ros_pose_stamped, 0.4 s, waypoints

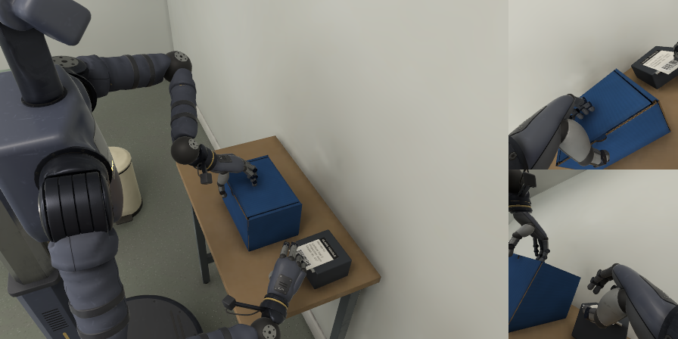R 485 -196 886, 50 74 -45, 47 20 86, 28, tips 15 25 124, 23 69 125, 7 68 125, -10 40 66, -22 39 59. L 444 46 927, 18 0 -98, -98 -1 -18, 80, tips 15 -1 124, 21 -95 125, 4 -97 125, -13 -93 122, -27 -93 108. Base. Camera 170 -749 1738, 28 70 -66, 93 -38 0
right_pose: {position: {x: 0.4849, y: -0.1965, z: 0.8860}, orientation: {x: 0.360, y: 0.771, z: 0.519, w: 0.082}}
right_gripper: {position: 0.0284}
right_thumb: {thumb_x: 0.0148, thumb_y: 0.0251, thumb_z: 0.1241}
right_index: {index_x: 0.0235, index_y: 0.0686, index_z: 0.1250}
right_middle: {middle_x: 0.0067, middle_y: 0.0683, middle_z: 0.1253}
right_ring: {ring_x: -0.0098, ring_y: 0.0403, ring_z: 0.0660}
right_little: {little_x: -0.0216, little_y: 0.0390, little_z: 0.0594}
left_pose: {position: {x: 0.4441, y: 0.0460, z: 0.9265}, orientation: {x: -0.708, y: 0.700, z: -0.063, w: 0.065}}
left_gripper: {position: 0.0798}
left_thumb: {thumb_x: 0.0149, thumb_y: -0.0012, thumb_z: 0.1239}
left_index: {index_x: 0.0210, index_y: -0.0949, index_z: 0.1255}
left_middle: {middle_x: 0.0036, middle_y: -0.0972, middle_z: 0.1252}
left_ring: {ring_x: -0.0127, ring_y: -0.0933, ring_z: 0.1219}
left_little: {little_x: -0.0271, little_y: -0.0928, little_z: 0.1079}
base: {forward: 0.0000, left: 0.0000, turn_left: 0.000}

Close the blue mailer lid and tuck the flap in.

right_pose: {position: {x: 0.4837, y: -0.2103, z: 0.8586}, orientation: {x: 0.427, y: 0.710, z: 0.551, w: 0.099}}
right_gripper: {position: 0.0285}
right_thumb: {thumb_x: 0.0149, thumb_y: 0.0250, thumb_z: 0.1241}
right_index: {index_x: 0.0237, index_y: 0.0689, index_z: 0.1249}
right_ring: {ring_x: -0.0097, ring_y: 0.0398, ring_z: 0.0658}
right_little: {little_x: -0.0214, little_y: 0.0390, little_z: 0.0595}
left_pose: {position: {x: 0.4441, y: 0.0464, z: 0.9229}, orientation: {x: -0.709, y: 0.700, z: -0.060, w: 0.064}}
left_gripper: {position: 0.0753}
left_index: {index_x: 0.0210, index_y: -0.0929, index_z: 0.1255}
left_middle: {middle_x: 0.0041, middle_y: -0.0900, middle_z: 0.1253}
left_ring: {ring_x: -0.0128, ring_y: -0.0936, ring_z: 0.1220}
left_little: {little_x: -0.0272, little_y: -0.0943, little_z: 0.1077}
